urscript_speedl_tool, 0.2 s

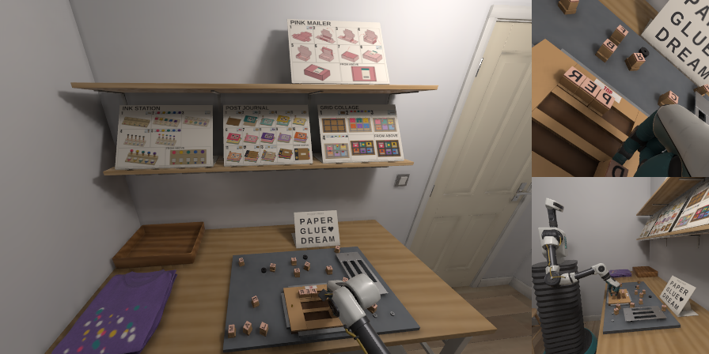R 247 688 429, 1 100 -10, -8 10 99, 7, tips 15 30 124, 16 60 125, 7 45 63, -10 42 56, -22 41 51. Base. Camera 757, 0 37 93, 100 0 0

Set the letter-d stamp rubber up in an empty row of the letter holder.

speedl(in_tool([0.000, 0.001, 0.018, -0.15, 0.01, -0.04]), a=5)
rq_move(255)
set_thumb([0.000, 0.000, 0.000])
set_index([0.000, 0.000, 0.000])
set_middle([0.000, 0.000, 0.000])
set_ring([0.000, 0.000, 0.000])
set_little([0.000, 0.000, 0.000])
set_base([0.000, 0.000, 0.00])
